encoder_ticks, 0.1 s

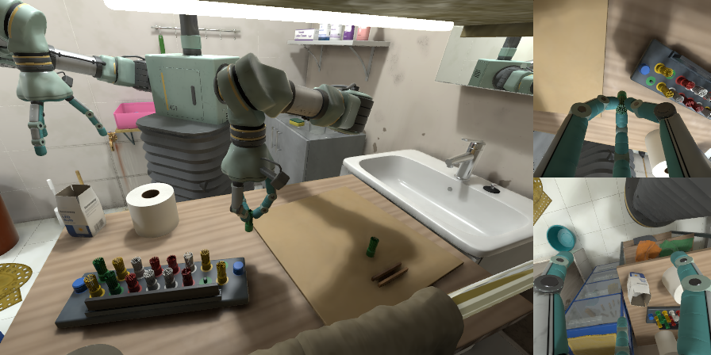R joints 105 25 -84 104 -116 123 128, 449 -81 202, 0 0 -100, 0 100 0, 142, tips 0 -82 147, 71 41 147, -71 41 147. L joints 83 69 -69 106 -137 132 -13, 434 415 119, 0 0 -100, 100 -2 0, 10, tips 0 12 145, 12 -6 146, -10 -7 146. Torso joints 262. Base. Camera 784 590 413, -81 -32 -48, -38 92 3
3247,2338,1095,3227,728,3446,3501,142,0,-82,147,71,41,147,-71,41,147,2993,2837,1265,3253,493,3550,1901,10,0,12,145,12,-6,146,-10,-7,146,262,0,0,2048

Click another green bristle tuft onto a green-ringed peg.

3247,2338,1096,3228,728,3446,3502,142,0,-82,147,71,41,147,-71,41,147,3019,2746,1230,3157,472,3538,1826,18,0,-10,131,-17,10,123,18,11,122,262,0,0,2048
